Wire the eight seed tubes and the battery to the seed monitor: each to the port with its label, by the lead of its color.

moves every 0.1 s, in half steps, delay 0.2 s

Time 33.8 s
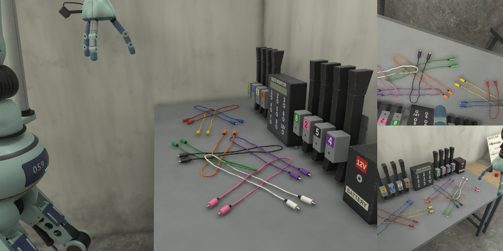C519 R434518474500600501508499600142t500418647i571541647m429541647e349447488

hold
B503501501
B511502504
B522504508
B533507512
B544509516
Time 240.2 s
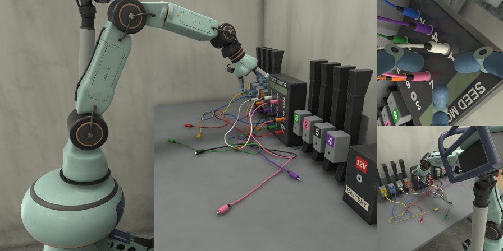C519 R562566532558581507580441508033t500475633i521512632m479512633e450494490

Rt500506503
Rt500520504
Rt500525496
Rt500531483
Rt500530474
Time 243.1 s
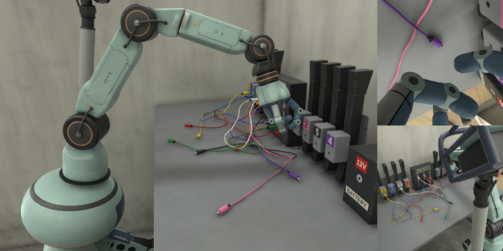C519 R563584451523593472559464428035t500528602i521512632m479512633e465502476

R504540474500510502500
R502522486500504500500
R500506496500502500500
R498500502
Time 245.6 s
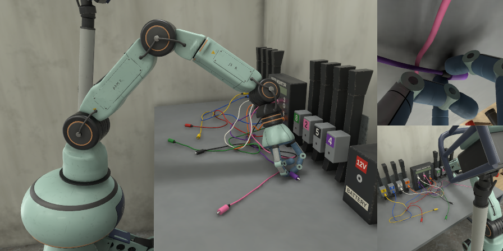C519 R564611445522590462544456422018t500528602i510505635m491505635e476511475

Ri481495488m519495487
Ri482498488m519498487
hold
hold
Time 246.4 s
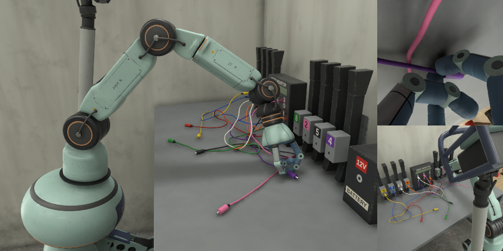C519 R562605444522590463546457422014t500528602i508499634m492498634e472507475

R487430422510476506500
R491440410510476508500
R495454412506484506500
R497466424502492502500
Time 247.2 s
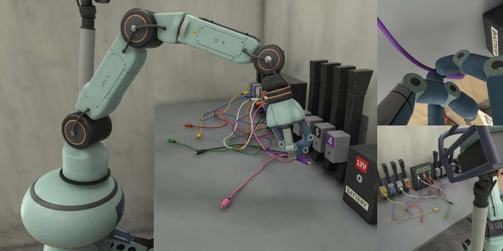C519 R560583416523594475563466430014t500528602i508499634m492498634e467504463

R508508518502468504500
R510508518502466504500
R510510518504466504500
R508510518504466504500
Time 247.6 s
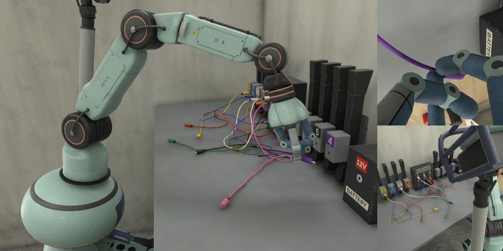C519 R561584417525595481576468444014t500528602i508499634m492498634e467505462

R508508518502466504500
R510508518502466504500
R512508518502466504500
R512508516502466506500
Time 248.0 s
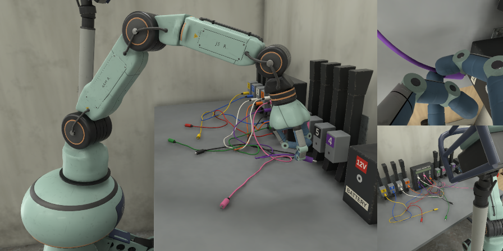C519 R563586422526596489589472465014t500528602i508499634m492498634e469506461

R512508516502466506500
R512510516502466504500
R514508516500468504500
R516508516500468506500
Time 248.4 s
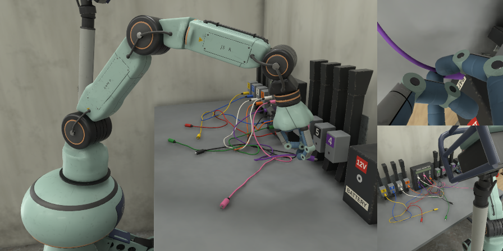C519 R565587426524597497596476489014t500528602i508499634m492498634e472509460

R520508512500474504500
R522506508500482502500
R514504506
R504502502500498500500
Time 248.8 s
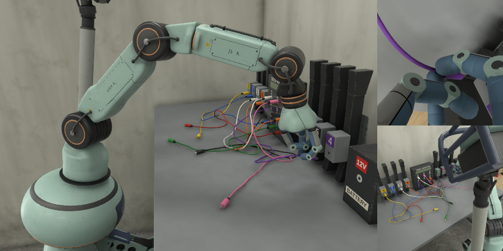C519 R569589429521598502597479510014t500528602i508499634m492498634e477514458

hold
hold
hold
hold
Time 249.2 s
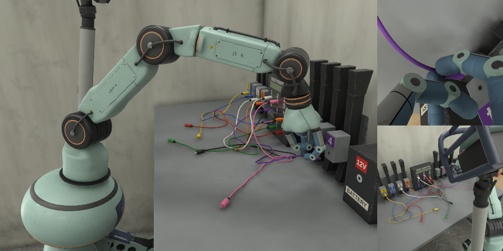C519 R570589429521598502597479512014t500528602i508499634m492498634e477514458

R502498498502498490500
R504496498502496480500
R506494500502494476500
R506496500502494476500
R506496498502496478500
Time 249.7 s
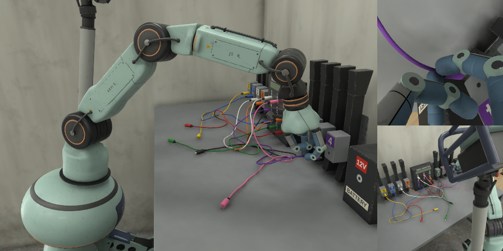C519 R571589429530595504594470513014t500528602i508499634m492498634e473510459

R504496498502496478500
R508496500502496486500
R512500502
R514502502
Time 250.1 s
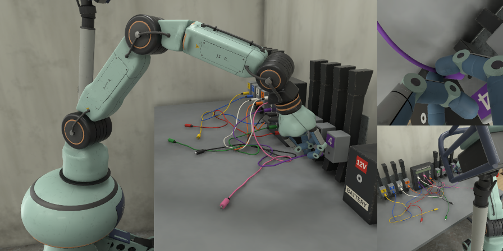C519 R573588429545589507588455516014t500528602i508499634m492498634e469507459

R512500502
R510500500
R510500500
hold
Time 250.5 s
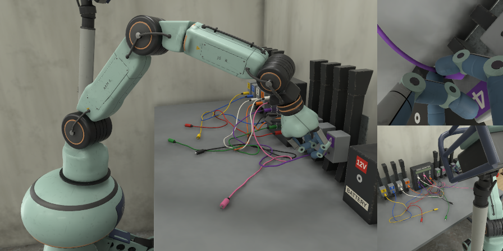C519 R575588429545589508588454516014t500528602i508499634m492498634e471509459

hold
hold
R508500504502500482500
R512500504504500470500
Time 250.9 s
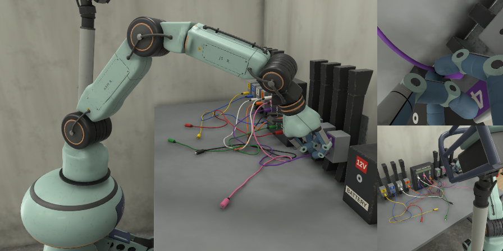C519 R576588429545589508587454516014t500528602i509498634m492497633e472509459

R512498500502500478500
R516498500500500490500
R520498502
R524498502
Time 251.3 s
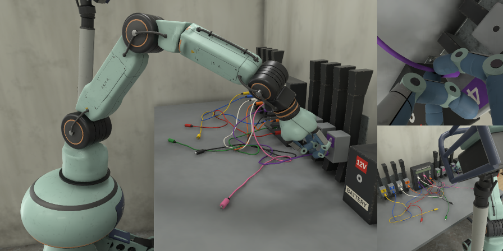C519 R578588430557581509580442515016t500528602i509495632m493494632e469507459

R524498502
R528498502i482505492m518506491
R524498502i481506491m518507491
hold
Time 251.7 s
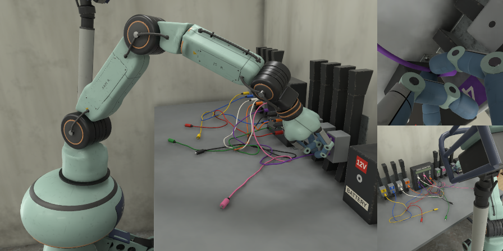C519 R580587430558581509580442515021t500528602i509490630m493489629e471508459

hold
hold
R508500502
R496502502
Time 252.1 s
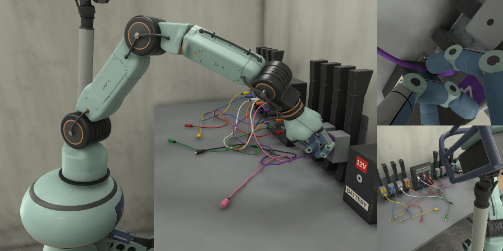C519 R581587430558581510580441515022t500528602i510489629m493488628e471508459

R486502500
R478502498
R484500498
hold
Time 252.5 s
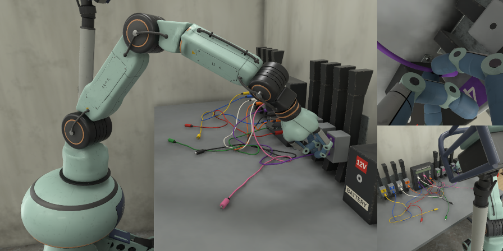C519 R578588430558581509579441515015t500528602i509498634m492496633e468506459

Ri481497486m519498486
hold
Rt500489514i498503498m502503498
Rt500463528i510510497m490513498
Rt500453526i516514496m484518497
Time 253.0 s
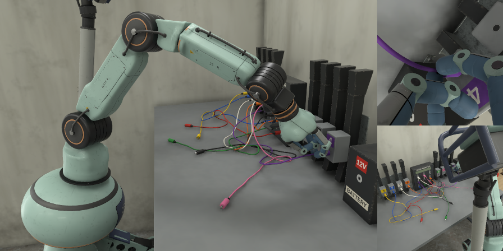C519 R577588429558581509580441515014t500528603i509499635m492498634e468506459

Rt500464515i515514496m483516496
R498500500t500474506i507507500m492506500
R498488500t500482504i500501502m499500502
R498474500t500485503m503497502
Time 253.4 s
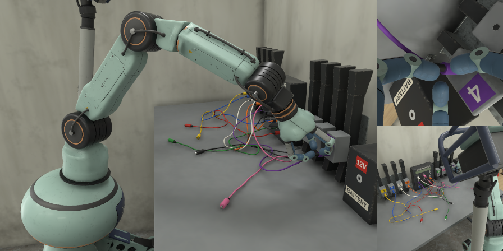C519 R577587429558581509579441515030t500484630i523513630m477514630e468505459

R496464500i498498501
R494462500t500502500
R494468500t500507499
R496480498t500508499
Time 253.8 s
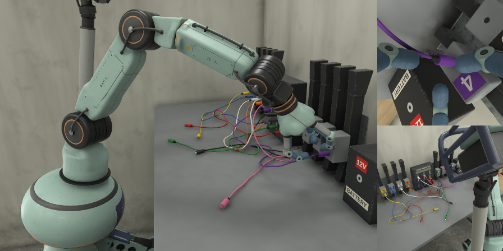C519 R576581429558581509580441515039t500467634i521513633m479512632e465503460

R498490500
hold
R500500500t500501500
hold
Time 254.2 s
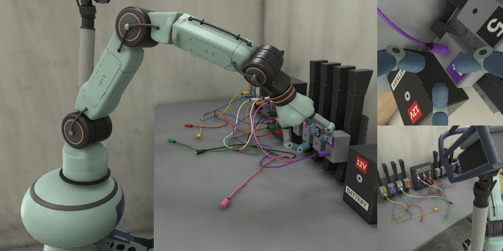C519 R575578429558581509580441515033t500475633i521512632m479512632e464503461

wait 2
Rt500516504
Rt500522501
Rt500528491
Rt500531476
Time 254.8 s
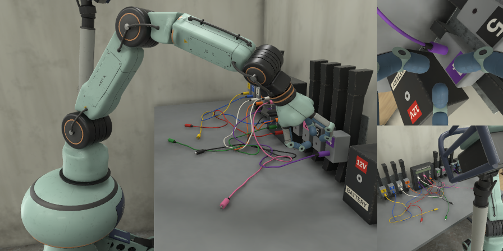C519 R575578429558581509580441515024t500489636i521512632m479512632e464503461

Rt500528473
Rt500521477
hold
hold
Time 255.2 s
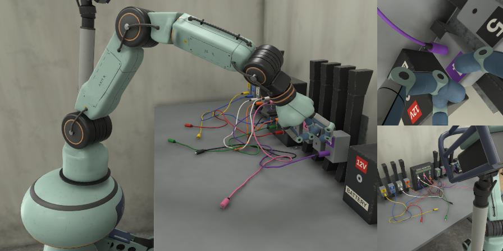C519 R575578429558581509580441515032t500524608i521512632m479512632e464503461

hold
R470496496500502500500
R442494493500506500500
R438494493500520502500
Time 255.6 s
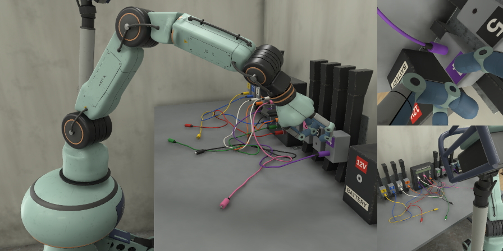C519 R573578429558581509580441514036t500528602i521512632m479512632e463501461

R452498495500536506500
R456500495500548508500
R452500493500556508500
R446498491502560506500
